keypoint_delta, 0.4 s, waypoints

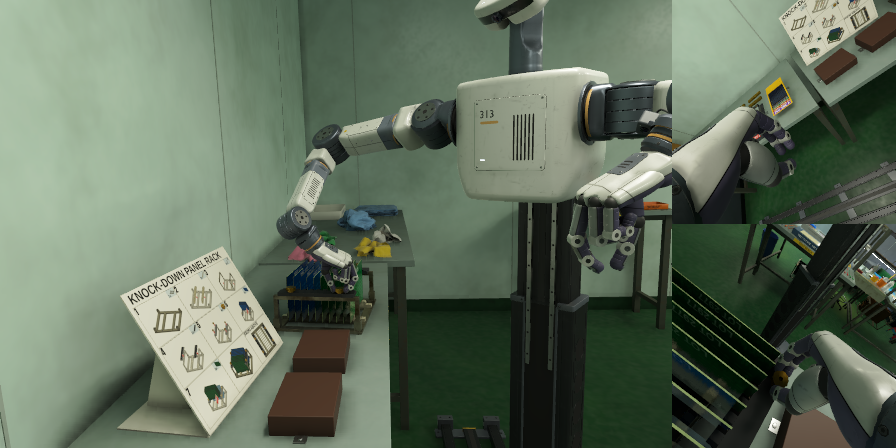R -7 384 1280, 3 99 14, 100 -3 -3, 18, tips 16 30 124, 24 62 125, 7 63 125, -10 40 61, -21 40 55. L 335 160 602, 0 100 0, 100 0 -8, 11, tips 15 -34 124, 24 -60 126, 7 -60 126, -10 -40 66, -22 -39 59. Base. Camera 1336, -1 16 99, 100 5 0

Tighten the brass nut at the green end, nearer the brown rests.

R499500497518498507485501495t504534485i497483493m498484493r500500497l500500497 L500500500504500500495500500t500501500i500499500m500500500r500500500l501499500 B500500500
